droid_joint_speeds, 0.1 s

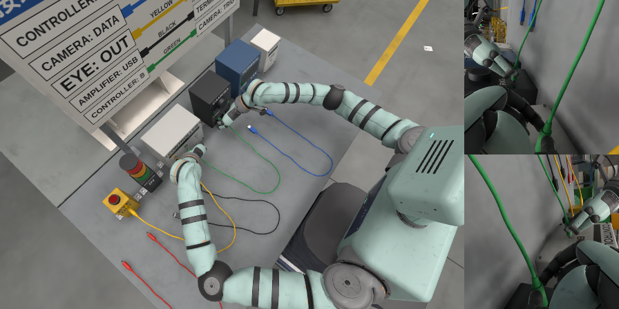R joints 79 34 -46 75 90 -64 -37, 678 -20 44, 57 1 -82, -1 100 0, 3, tips 15 27 90, 16 48 91, 6 37 53. L joints 76 54 -51 80 107 -58 -52, 679 147 43, 57 0 -82, 0 100 0, 3, tips 15 -27 90, 15 -47 91, 5 -38 53. Torso joints 165. Base. Camera 377 329 821, 22 -32 -92, -79 -61 2

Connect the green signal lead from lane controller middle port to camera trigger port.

[0.02, -0.04, 0.01, -0.09, 0.02, 0.01, -0.07, 1.00, 0.001, 0.013, -0.008, 0.000, 0.000, 0.000, 0.000, 0.000, 0.000, 0.01, -0.02, 0.00, -0.03, 0.01, -0.01, -0.02, 1.00, 0.000, 0.000, 0.000, 0.000, 0.000, 0.000, 0.000, 0.000, 0.000, 0.000, 0.000, 0.000, 0.00]
